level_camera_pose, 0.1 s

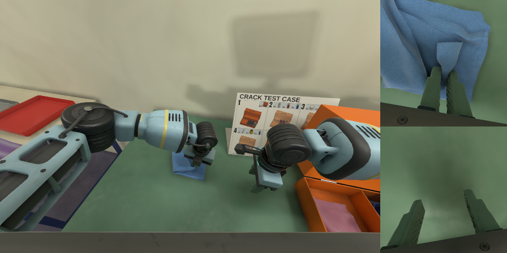R 220 439 185, -1 100 1, 25 -1 97, 55. L 24 517 287, -13 99 4, 95 13 -28, 10. Base. Head 0 44. Camera 549, 0 70 72, 100 0 0
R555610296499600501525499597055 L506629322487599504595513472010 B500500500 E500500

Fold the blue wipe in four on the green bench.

L506629321487599504595513471006
